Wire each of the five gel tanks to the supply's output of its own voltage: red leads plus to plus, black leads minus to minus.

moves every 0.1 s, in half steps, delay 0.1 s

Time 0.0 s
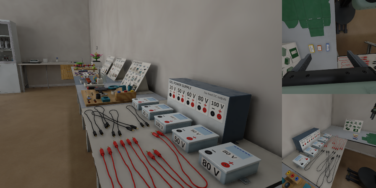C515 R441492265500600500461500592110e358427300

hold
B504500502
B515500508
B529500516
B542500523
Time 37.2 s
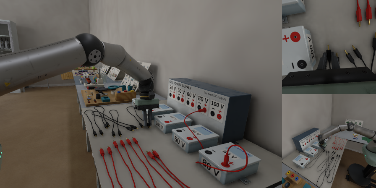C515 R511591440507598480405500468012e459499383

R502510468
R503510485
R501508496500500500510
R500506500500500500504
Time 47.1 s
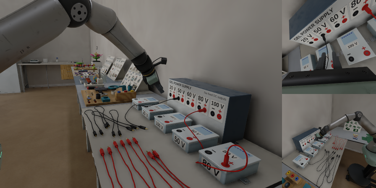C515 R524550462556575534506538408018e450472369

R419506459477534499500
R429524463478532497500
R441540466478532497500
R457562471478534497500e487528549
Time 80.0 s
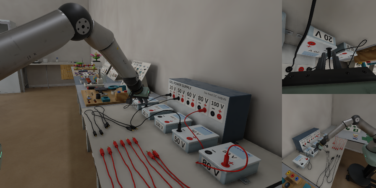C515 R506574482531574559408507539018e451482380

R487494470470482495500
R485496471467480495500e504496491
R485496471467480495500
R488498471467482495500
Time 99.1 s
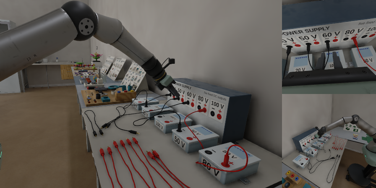C515 R542553453567572519529498404021e451477373

R407484460500530500500
R408498461499530502500
R410512462499530502500
R416532464499530502500
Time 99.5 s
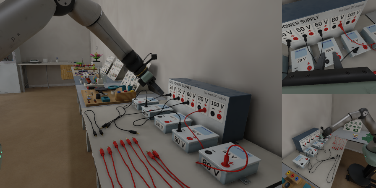C515 R521551445569572504507499400021e438465374

R423548468500528500500
R431562471500528500500
R434574473499530502500e492522533
R437582475499530502500e499530538
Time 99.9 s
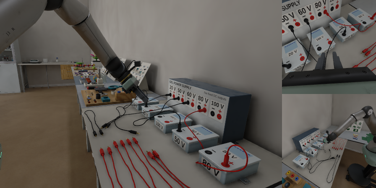C515 R505562437569572490485500401021e433466380

R440582475500528500500e497532541
R446572476500526500500
R453564481500522500500
R464548486500516500500
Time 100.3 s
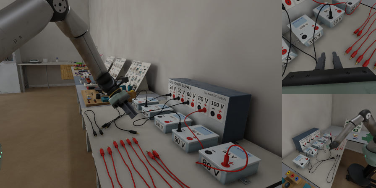C515 R492579432565572476465500406021e433472388

R477530492500510500500
R489514495500506500500
hold
hold
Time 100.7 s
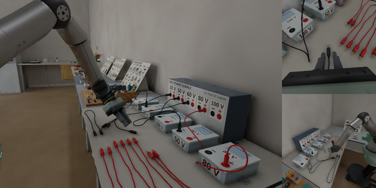C515 R488585430564572471459500409021e432475391

R506504499
R514508497
R523516494499502502500
R527522492
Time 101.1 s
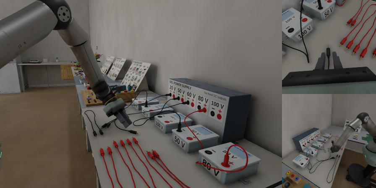C515 R490586430564572471459500409021e434476391

R521526494502502501500
R511524498
R506516499500500500500
R503510499
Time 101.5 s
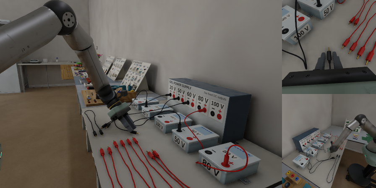C515 R494591429562572470457500410021e436480392

hold
hold
R500500500500500500478
hold
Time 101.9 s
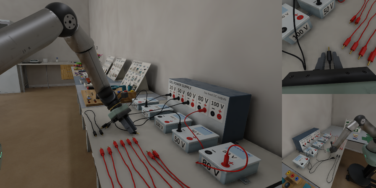C515 R494592429563572470457500410021e436480392

hold
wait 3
R499494502
R499486502
R499476509505504503500
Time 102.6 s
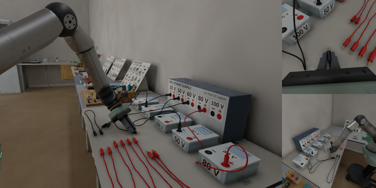C515 R494591429563572470457500410012e436479392

R500470519511508505500
R500470533517512507500
R501472546522516510500
R500476555526518512500
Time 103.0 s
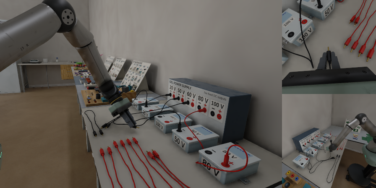C515 R494585434557578474451507413012e437477389

R499478557527520513500
R499478557527520513500
R500478558528520512500
R500478558530520513500
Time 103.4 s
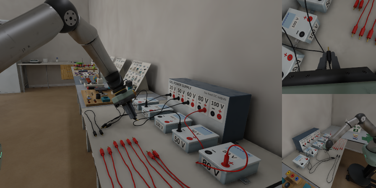C515 R494580447546587483437518425012e440478388

R499478559529520514500
R500478558527520513500
R500480558528520512500
R499478557530520513500
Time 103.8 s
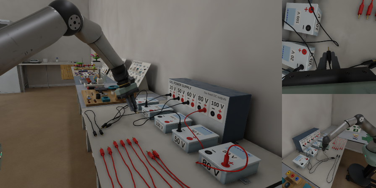C515 R494575460535594496424526441012e443481387

R500478558530522513500
R499482559528522512500
R499486559528520512500
R498488561530520513500
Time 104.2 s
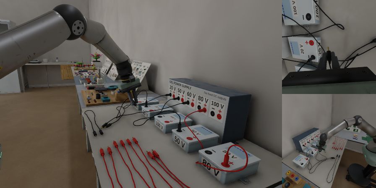C515 R493571473527596512413530460012e445484388

R499494559529520514500
R498496561527520513500e516530505
R500498562528520512500e512528508
R500498562530520513500e507526512
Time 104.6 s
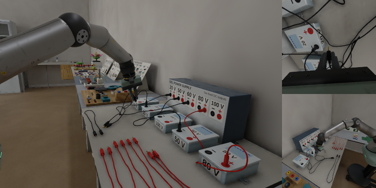C515 R493569487521594528405527481012e448490390

R497498563530520513500e504526512
R498498561528520512500
R498496561528520512500
R498498561528520512500
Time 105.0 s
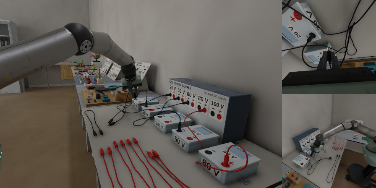C515 R493569500518587545402519501012e448497393

R500498562530520513500
R497500563530520513500
R498498561528520512500
R501502556525518509500
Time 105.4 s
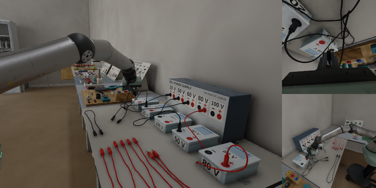C515 R492569514518577561402507520012e447504398

R501510549521516509500
R502516537514512507500
R501518527509506504500
R502516516506502502500
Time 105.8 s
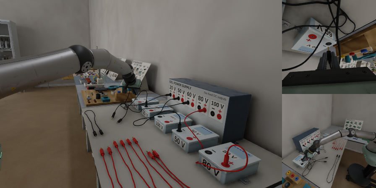C515 R493571524521570569405498531012e444514403

R500512507
hold
hold
hold
